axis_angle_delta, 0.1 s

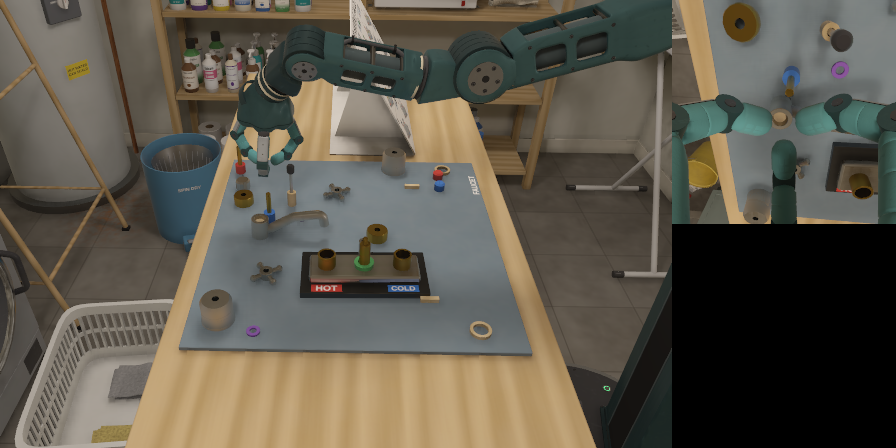R 731 147 126, 9 -3 -100, -96 27 -9, 20, tips 0 -18 136, 16 9 137, -16 9 137. Base. Camera 390 1001 680, 19 -78 -60, -97 -25 1

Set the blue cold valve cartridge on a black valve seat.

position: 0.0 0.0 -0.9; gripper: 2.0; thumb: 0.0 0.0 0.0; index: 0.0 0.0 0.0; middle: 0.0 0.0 0.0
